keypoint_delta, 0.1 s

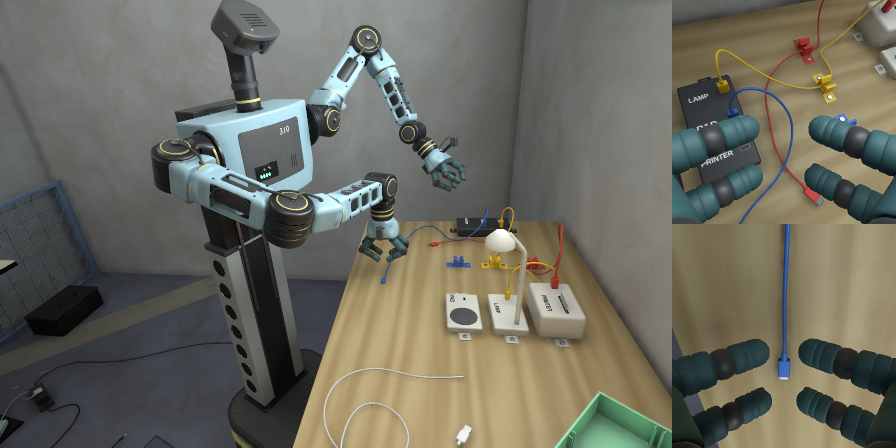R 75 570 928, 0 100 0, 96 0 -29, 16, tips 19 -16 109, 19 16 109, -19 16 109, -19 -16 109. L 322 442 1094, 52 69 -50, -59 -14 -80, 27, tips 19 22 109, 19 -22 109, -19 -22 109, -19 21 109. Base. Camera 617, -5 43 90, 99 11 0

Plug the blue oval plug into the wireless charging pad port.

R500500500501499500501499500t500500501i500500500m500500501r500500501 L502497479507517524506505526i500500500m500500500r500500500 B500500500
